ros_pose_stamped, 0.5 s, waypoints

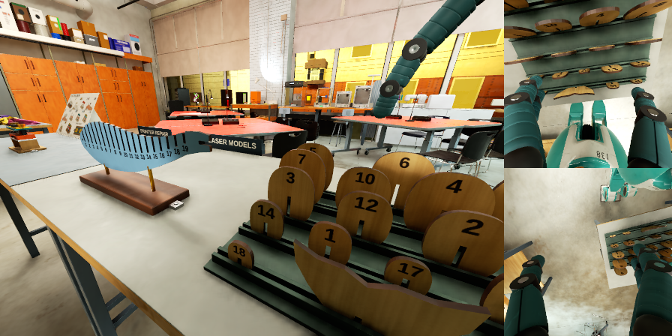R 291 -329 1333, 0 0 -100, 0 100 0, 126, tips 0 -75 146, 12 74 147, -12 74 147. L 439 21 1061, 0 0 -100, 0 -100 0, 126, tips 0 75 145, 12 -74 147, -12 -74 147. Base. Head 41 20. Camera 178 61 1065, 71 62 -34, 66 -75 0
right_pose: {position: {x: 0.2913, y: -0.3288, z: 1.3326}, orientation: {x: 0.000, y: 1.000, z: -0.001, w: 0.002}}
right_gripper: {position: 0.1261}
right_thumb: {thumb_x: 0.0000, thumb_y: -0.0749, thumb_z: 0.1456}
right_index: {index_x: 0.0115, index_y: 0.0736, index_z: 0.1467}
right_middle: {middle_x: -0.0115, middle_y: 0.0736, middle_z: 0.1467}
left_pose: {position: {x: 0.4386, y: 0.0212, z: 1.0608}, orientation: {x: -1.000, y: -0.001, z: 0.000, w: 0.000}}
left_gripper: {position: 0.1261}
left_thumb: {thumb_x: 0.0000, thumb_y: 0.0751, thumb_z: 0.1454}
left_index: {index_x: 0.0115, index_y: -0.0740, index_z: 0.1466}
left_middle: {middle_x: -0.0115, middle_y: -0.0740, middle_z: 0.1466}
base: {forward: 0.0000, left: 0.0000, turn_left: 0.000}
head: {pan: 0.719, tilt: 0.349}

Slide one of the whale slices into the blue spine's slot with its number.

right_pose: {position: {x: 0.2909, y: -0.3291, z: 1.3327}, orientation: {x: 0.000, y: 1.000, z: 0.000, w: 0.001}}
left_pose: {position: {x: 0.4320, y: 0.0374, z: 1.0445}, orientation: {x: -0.995, y: -0.102, z: 0.014, w: -0.013}}
left_gripper: {position: 0.1012}
left_thumb: {thumb_x: 0.0000, thumb_y: 0.0595, thumb_z: 0.1459}
left_index: {index_x: 0.0115, index_y: -0.0556, index_z: 0.1470}
left_middle: {middle_x: -0.0115, middle_y: -0.0556, middle_z: 0.1470}
base: {forward: 0.0001, left: 0.0000, turn_left: 0.000}
head: {pan: 0.718, tilt: 0.349}
